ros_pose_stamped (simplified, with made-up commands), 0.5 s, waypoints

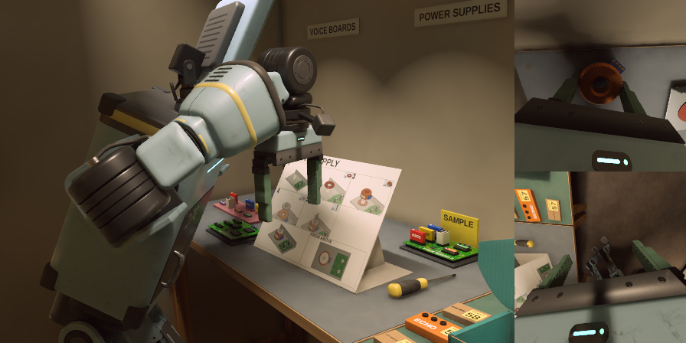R 368 -369 298, 0 0 -100, -57 -82 0, 110. L 293 850 44, 21 9 -97, 38 -92 0, 69. Base. Camera 444 -1173 518, -15 97 -20, 99 15 -5
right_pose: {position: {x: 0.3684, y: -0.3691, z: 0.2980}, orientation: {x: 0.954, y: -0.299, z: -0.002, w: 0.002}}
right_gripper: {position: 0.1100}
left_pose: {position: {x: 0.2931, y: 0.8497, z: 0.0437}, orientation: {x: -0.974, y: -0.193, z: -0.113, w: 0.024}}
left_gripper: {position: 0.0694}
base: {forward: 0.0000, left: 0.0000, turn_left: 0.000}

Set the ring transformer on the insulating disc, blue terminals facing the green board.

right_pose: {position: {x: 0.3677, y: -0.3694, z: 0.2974}, orientation: {x: 0.954, y: -0.299, z: -0.002, w: 0.001}}
left_pose: {position: {x: 0.3260, y: 0.7636, z: 0.1037}, orientation: {x: -0.991, y: -0.067, z: -0.118, w: 0.009}}
left_gripper: {position: 0.0560}
base: {forward: 0.0002, left: -0.0004, turn_left: 0.000}
